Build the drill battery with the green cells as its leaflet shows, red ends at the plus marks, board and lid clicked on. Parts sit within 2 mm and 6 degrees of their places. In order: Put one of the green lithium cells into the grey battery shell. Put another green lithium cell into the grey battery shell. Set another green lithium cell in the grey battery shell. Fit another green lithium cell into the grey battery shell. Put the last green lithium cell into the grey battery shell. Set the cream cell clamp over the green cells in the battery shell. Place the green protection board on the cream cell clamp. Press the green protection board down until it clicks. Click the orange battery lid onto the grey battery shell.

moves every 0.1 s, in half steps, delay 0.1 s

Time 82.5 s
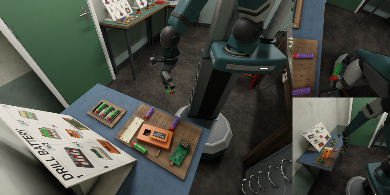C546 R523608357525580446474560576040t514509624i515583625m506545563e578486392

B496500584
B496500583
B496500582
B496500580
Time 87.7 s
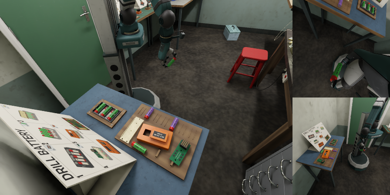C546 R526608426550580534430560462040t514509624i515583625m506545563e482486474

B469499520
Rt502517499 B475499516
R501500498 B480499512
B485499509
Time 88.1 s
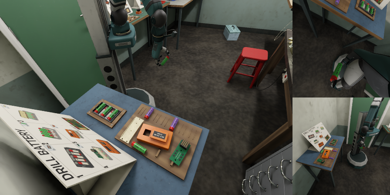C546 R517608431547580537432560457040t514509624i515583625m506545563e471486475

R500500500 B491499506
hold
hold
hold
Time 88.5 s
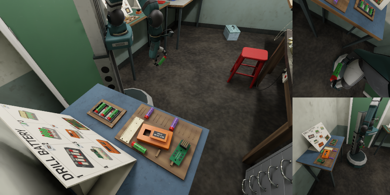C546 R514608431547580538433560456040t514508624i515583625m506545563e467486475

hold
hold
hold
hold
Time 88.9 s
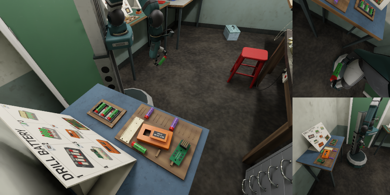C546 R514608432546580538433560456040t514508624i515583625m506545563e467486475

hold
R484498486497500496500
R468496470494498495500
R444492445487496490500
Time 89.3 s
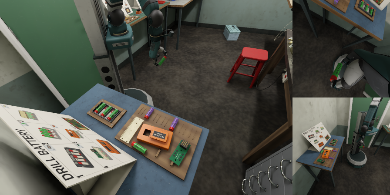C546 R512608430547580537434560454040t514508624i515583625m506545563e465485475

R425490425481494489500
R413490417478492490500
R412490415477492493500
R412492415475490497500
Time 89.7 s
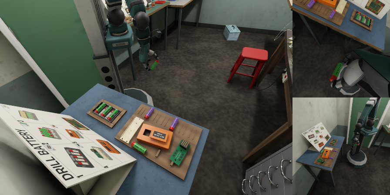C546 R496606413551581528441557443040t514508624i515583625m506545563e456484474

R410496414476490500500
R407504415477494502500
R407510415479496503500
R407516415480496506500
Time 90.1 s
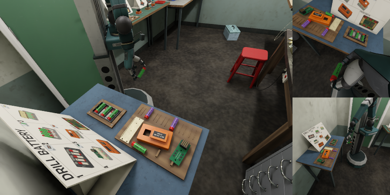C546 R478605395550585517445546431040t514508624i515583625m506545563e450486468

R407520417479496508500
R407520417481496509500
R408520417482496511500
R408522417482494511500
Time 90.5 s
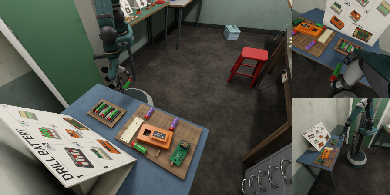C546 R461609379545589508445535424040t514508624i515583625m506545563e446490460

R408520417482494514500
R412520419482492514500
R421518428485492513500
R442514449489496510500
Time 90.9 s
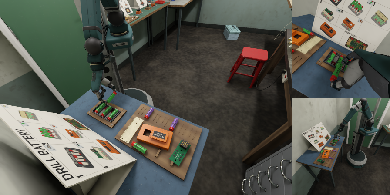C546 R440614359535594498447519417040t514508624i515583625m506545563e437499447

R462508469492498507500
R480504486
R494500495497500501500
hold
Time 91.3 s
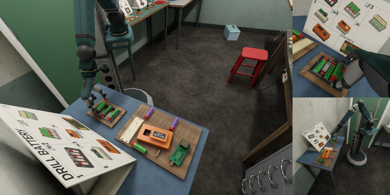C546 R433616353531595495448513416040t514508624i515583625m506545563e436502445

hold
R497510501
R497522501
R498522499
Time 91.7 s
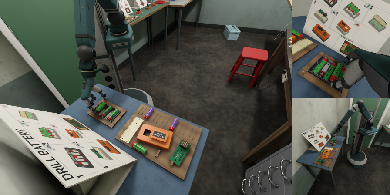C546 R432617353531595494448512416040t514508624i515583625m506545563e435503444

R499514497
R499508497497500501500
R497504496
R498504499490500502500
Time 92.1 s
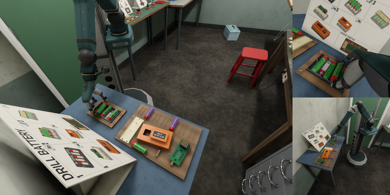C546 R432620352531595494448512416040t514508624i515583625m506545563e435504442

R499506502484500501500
R500506504482500500500
R500506504486500502500
R501504503493500501500
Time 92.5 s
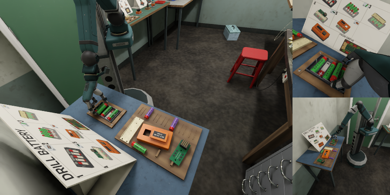C546 R432621352530594485447503415040t514508624i515582625m506545563e435504442

Rt500513499i501488499
R502502501t500504500i500496500
Rt500499500i500501500
Rt500497500i500503500
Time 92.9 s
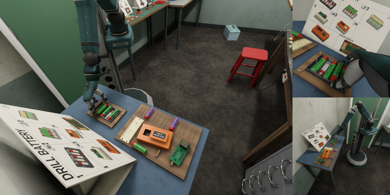C546 R432622353530594482448500415041t514508624i515583625m506545563e435504442

Rt500495500i500505500
Rt500495500i500506500m500499505
Rt501498500m500498507
Rt501500500m500498508
